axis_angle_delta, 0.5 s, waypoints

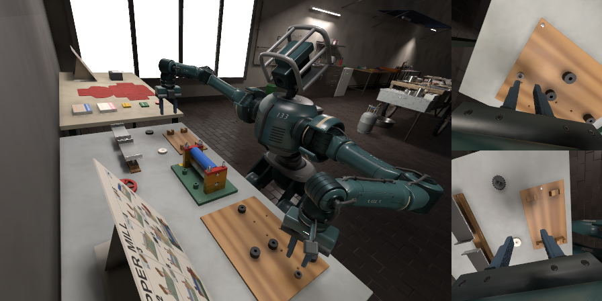R 427 -380 160, 0 -1 -100, -100 1 0, 55. L 409 440 58, -1 0 -100, 32 -95 0, 28. Base. Camera 790 593 522, -53 -70 -48, -82 56 11

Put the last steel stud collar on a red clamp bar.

right position: 0.0 0.0 0.0
left position: -0.2 2.0 -0.5; rotation: 0.45 0.18 0.87 0.8
base: 0.0 0.0 0.0
